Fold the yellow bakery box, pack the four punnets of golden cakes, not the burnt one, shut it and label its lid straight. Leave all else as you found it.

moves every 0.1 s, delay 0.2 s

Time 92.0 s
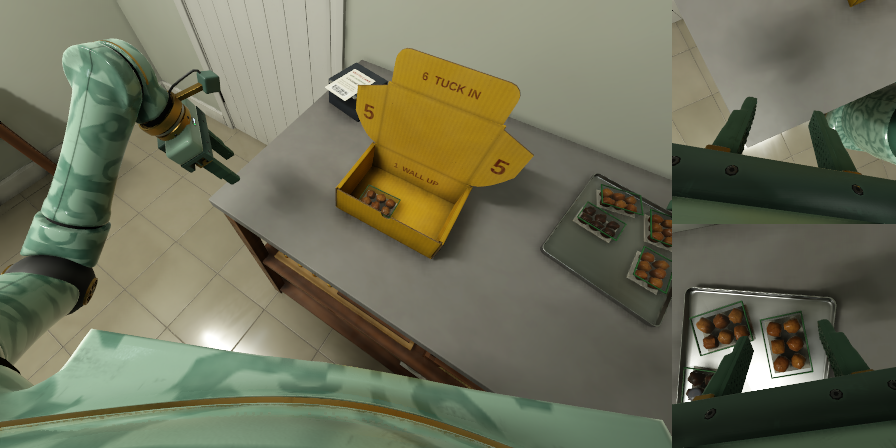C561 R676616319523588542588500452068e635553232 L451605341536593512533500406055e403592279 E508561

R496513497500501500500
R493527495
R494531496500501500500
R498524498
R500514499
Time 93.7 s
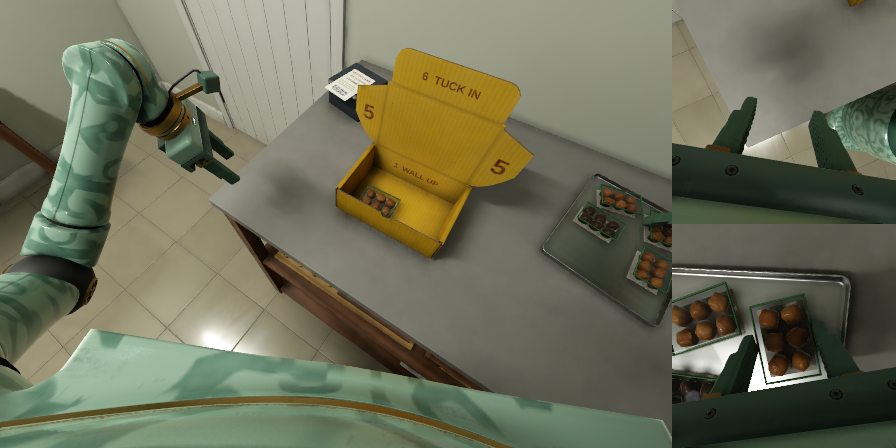C561 R674628318523588541587500451056e633558233 L451605341536593512533500406055e403592279 E508561

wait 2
R500475500
R499451499
R489440498500496500500
R475449497500492500500
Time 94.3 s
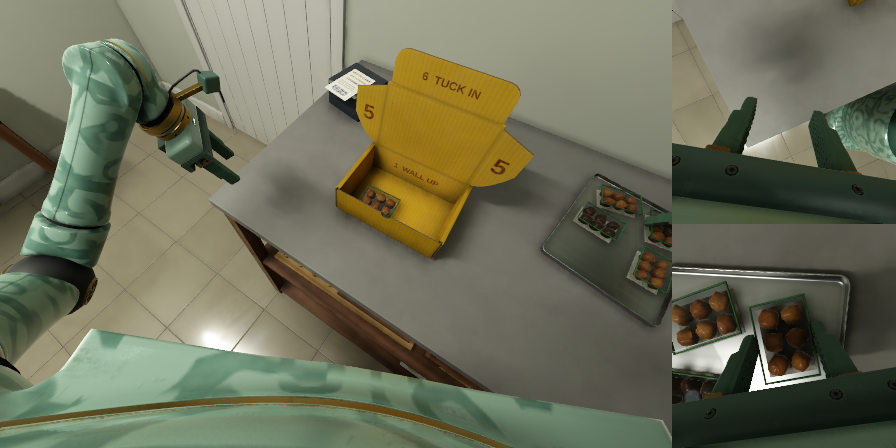C561 R674622318523588541587500451056e635553230 L451605340535593512533500406055e403592279 E508561

R458467497500486500500
R445485496500482500500
R437496495500480501500
R435498494500479501500
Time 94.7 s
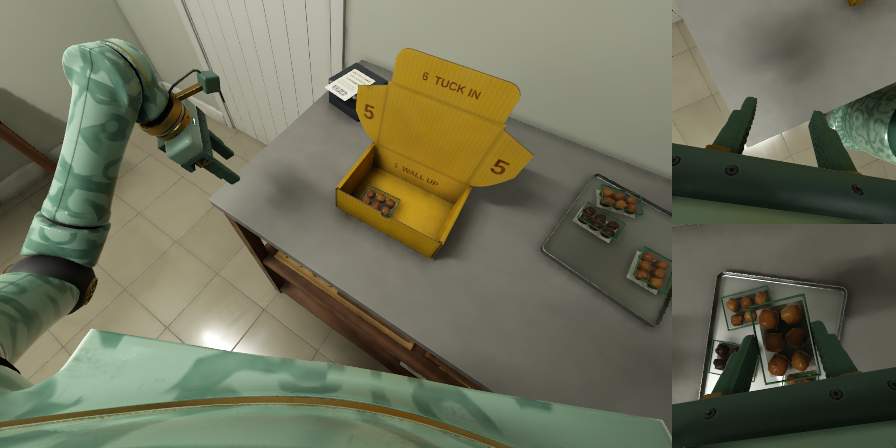C561 R661605317518588544593499464056e637542223 L451605341536593512533500406055e403592279 E508561

R435498494500479500500
R435499494500479500500
R435499494500478501500
R435498494500478501500
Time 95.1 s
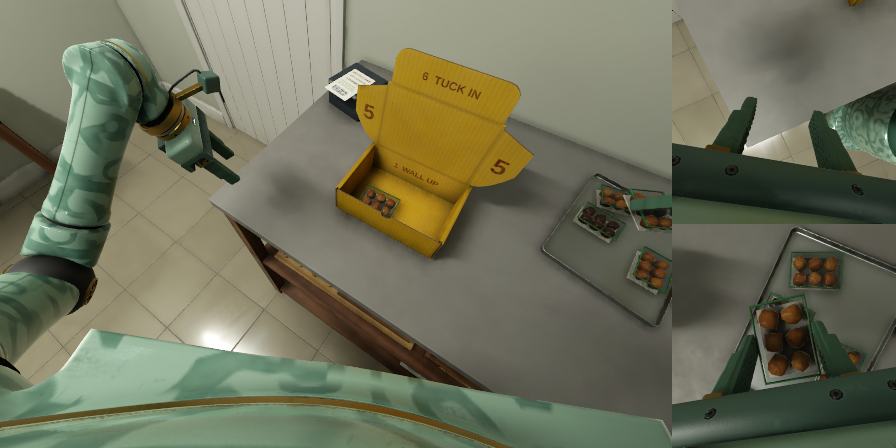C561 R635604315505588547600499492056e637538220 L451605341536593512533500406055e403592279 E508561

R435498494500479501500
R435498494500479501500
R435498495500479500500e499518514
R435498497500479500500
